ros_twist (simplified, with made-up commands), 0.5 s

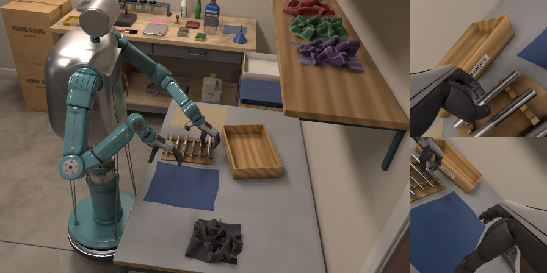R 358 -309 970, 0 0 -100, 100 0 0, 96, tips 15 -12 123, 21 106 124, 4 106 125. L 557 -29 839, 0 0 -100, -100 10 0, 24, tips 15 -27 124, 21 -66 125, 4 -67 125. Base. Camera 446 -1463 1960, 5 80 -59, 100 -2 6

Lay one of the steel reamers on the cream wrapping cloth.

right_twist: {linear: {x: 0.000, y: 0.000, z: 0.000}, angular: {x: 0.00, y: 0.00, z: 0.00}}
right_gripper: {position: 0.096}
right_thumb: {thumb_x: 0.000, thumb_y: 0.000, thumb_z: 0.000}
right_index: {index_x: 0.000, index_y: 0.000, index_z: 0.000}
right_middle: {middle_x: 0.000, middle_y: 0.000, middle_z: 0.000}
left_twist: {linear: {x: 0.000, y: -0.001, z: -0.024}, angular: {x: 0.00, y: 0.00, z: 0.00}}
left_gripper: {position: 0.024}
left_thumb: {thumb_x: 0.000, thumb_y: 0.000, thumb_z: 0.000}
left_index: {index_x: 0.000, index_y: 0.000, index_z: 0.000}
left_middle: {middle_x: 0.000, middle_y: 0.000, middle_z: 0.000}
cmd_vel: {linear: {x: 0.000, y: 0.000}, angular: {z: 0.000}}
